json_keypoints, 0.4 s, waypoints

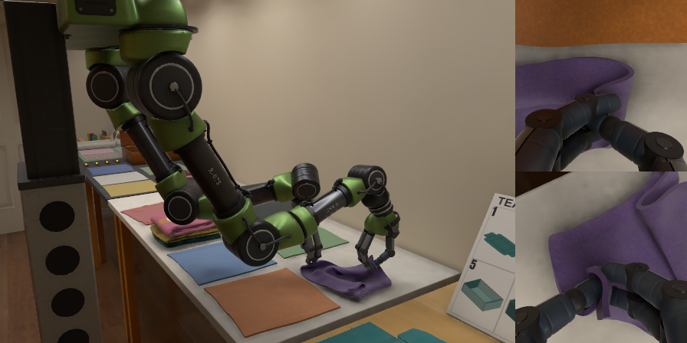R 610 -235 52, -20 6 -98, -94 29 21, 0, tips 0 -5 141, 12 9 145, -12 9 144. L 510 -106 44, 11 -24 -97, 15 96 -22, 0, tips 0 -8 139, 12 7 142, -12 6 142. Base. Camera -153 -1022 538, 47 86 -21, 88 -48 -3
{"right": {"points": [633.9, -242.0, 169.7, 619.3, -237.9, 50.3, 600.6, -232.1, 54.4], "thumb": [0.0, -5.0, 140.6], "index": [11.5, 8.8, 144.7], "middle": [-11.5, 9.1, 144.4]}, "left": {"points": [497.7, -77.3, 159.3, 511.8, -96.4, 41.3, 508.9, -115.7, 45.7], "thumb": [0.0, -8.2, 138.7], "index": [11.5, 7.2, 141.9], "middle": [-11.5, 6.3, 141.6]}, "base": [0.0, 0.0, 0.000]}

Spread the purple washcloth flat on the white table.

{"right": {"points": [634.9, -242.1, 176.9, 619.7, -237.8, 57.6, 601.0, -232.0, 61.8], "thumb": [0.0, 15.7, 127.7], "index": [11.5, -9.9, 134.6], "middle": [-11.5, -10.0, 134.9]}, "left": {"points": [497.4, -77.4, 163.0, 512.2, -96.4, 45.0, 509.2, -115.6, 49.4], "thumb": [0.0, -10.2, 136.0], "index": [11.5, 9.3, 139.6], "middle": [-11.5, 8.4, 139.7]}, "base": [-0.6, -0.1, 0.000]}
